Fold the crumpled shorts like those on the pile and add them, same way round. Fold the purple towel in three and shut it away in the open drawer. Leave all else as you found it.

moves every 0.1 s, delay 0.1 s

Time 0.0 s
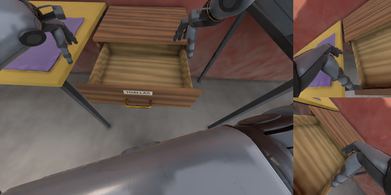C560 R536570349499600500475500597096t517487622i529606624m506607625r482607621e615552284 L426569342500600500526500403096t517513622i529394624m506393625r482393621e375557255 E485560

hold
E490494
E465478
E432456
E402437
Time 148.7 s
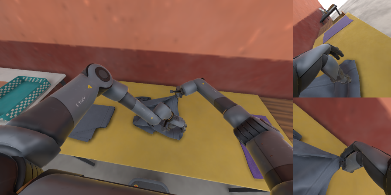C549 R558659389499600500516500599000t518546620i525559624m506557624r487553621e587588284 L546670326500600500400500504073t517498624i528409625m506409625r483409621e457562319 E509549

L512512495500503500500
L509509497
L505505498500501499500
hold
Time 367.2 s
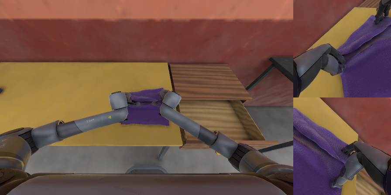C553 R525655358500600508499492600096t517486620i529606624m506606625r482606621e587612263 L470650347500600500503500400000t517457621i525442624m506441624r487445621e394595273 E500553

Rt501507502
Rt500506502
Rt500504501
Rm500499500
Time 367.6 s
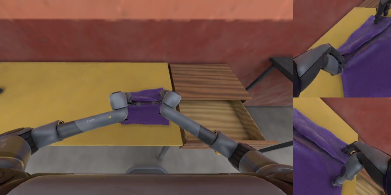C553 R525655359500600508499492600096t518490622i529606623m506609625r482607621e587612263 L470650347500600500503500400000t517457621i525442624m506441624r487445621e394595273 E500553

Rm500498500
hold
hold
Rt500501500
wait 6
Rt499502500
hold
hold
hold
hold
hold
Rt500501501
hold
hold
Rt501501500
hold
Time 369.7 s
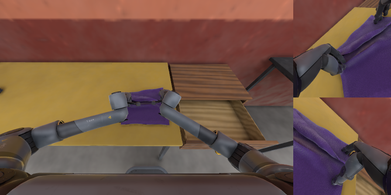C553 R525655359500600508499492600096t517491622i529606623m506607625r482607621e587612263 L470650347500600500503500400000t517457621i525442624m506441624r487445621e394595273 E500553

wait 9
R500502500500500500500
R501501500498500500500
R501500501496500500500
R500499501496500499500
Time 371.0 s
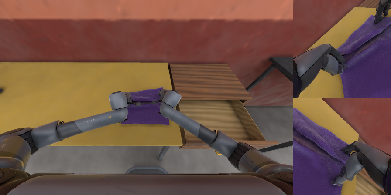C553 R526655359499600505499495600096t518491622i529606623m506607625r482607621e587612264 L470650347500600500503500400000t517457621i525442624m506441624r487445621e394595273 E500553

R500499501496500499500t501500500
Rt500497500
R500501500t499499501i500497501m500496500r500497500
R500501501t499499501
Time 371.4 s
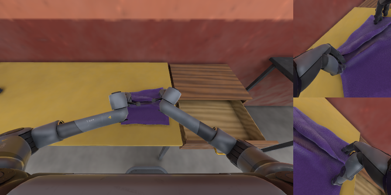C553 R526654359500600501499499600096t518490622i529606623m506607624r482607621e586611266 L470650347500600500503500400000t517457621i525442624m506441624r487445621e394595273 E500553

R500501502t499502501i499494501m500493500r500496500
R500501503m500494500r500497500
R500501503t500504501i500495500m500495500r500497500
R500501503t500507502i500497501m500498501r501493500
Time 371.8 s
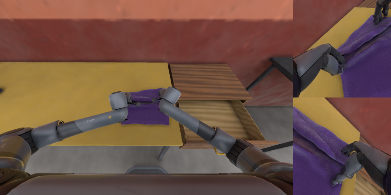C553 R526654360500600501499499600093t517491623i528600625m506601624r482602621e586611266 L470650347500600500503500400000t517457621i525442624m506441624r487445621e394595273 E500553

R500501503t500515502i500493502m500496501r501493500
R500501503t500524502i499488502m500494501
R500502503t501530499i499483501m500492500
R500502503t501524498i499485501m500492500r500498500
